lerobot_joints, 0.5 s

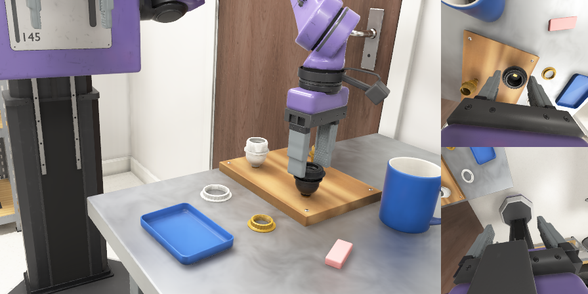R joints 138 25 74 111 102 100 -134, 358 -23 277, 0 0 -100, 0 -100 0, 94. L joints 122 32 33 79 -31 -74 -123, 589 285 77, 0 0 -100, 23 -97 0, 57. Torso joints 672. Camera 1071 -159 338, -81 47 -35, 48 87 4
{"right_j1.pos": 138.1, "right_j2.pos": 25.2, "right_j3.pos": 74.4, "right_j4.pos": 110.6, "right_j5.pos": 102.0, "right_j6.pos": 100.0, "right_j7.pos": -134.2, "right_grip.pos": 100, "left_j1.pos": 122.4, "left_j2.pos": 31.7, "left_j3.pos": 32.8, "left_j4.pos": 78.8, "left_j5.pos": -30.7, "left_j6.pos": -73.8, "left_j7.pos": -123.1, "left_grip.pos": 61, "t1.pos": 671.7}

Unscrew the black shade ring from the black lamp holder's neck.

{"right_j1.pos": 138.1, "right_j2.pos": 25.1, "right_j3.pos": 74.4, "right_j4.pos": 110.6, "right_j5.pos": 102.0, "right_j6.pos": 100.0, "right_j7.pos": -134.2, "right_grip.pos": 100, "left_j1.pos": 122.5, "left_j2.pos": 31.3, "left_j3.pos": 32.4, "left_j4.pos": 78.7, "left_j5.pos": -30.3, "left_j6.pos": -73.6, "left_j7.pos": -121.5, "left_grip.pos": 32, "t1.pos": 671.7}
